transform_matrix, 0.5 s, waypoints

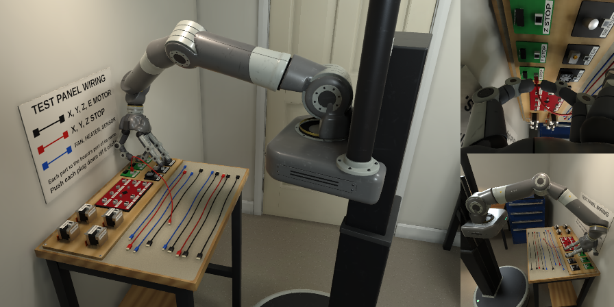R 740 20 61, -6 27 -96, -97 -23 0, 10, tips 0 -18 158, 30 125 157, 0 16 160, -30 122 159. Base. Camera -155 898 694, 43 -78 -45, -88 -48 -1
matrix: 0.218 -0.974 -0.060 0.740 -0.935 -0.226 0.272 0.020 -0.279 -0.003 -0.960 0.061; gripper: 0.010; thumb: 0.000 -0.018 0.158; index: 0.030 0.125 0.157; middle: 0.000 0.016 0.160; ring: -0.030 0.122 0.159
base: 0.000 0.000 0.000

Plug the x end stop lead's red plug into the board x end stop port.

matrix: 0.218 -0.974 -0.061 0.739 -0.936 -0.227 0.270 0.024 -0.277 -0.001 -0.961 0.052; gripper: 0.011; thumb: 0.000 -0.019 0.157; ring: -0.030 0.125 0.157
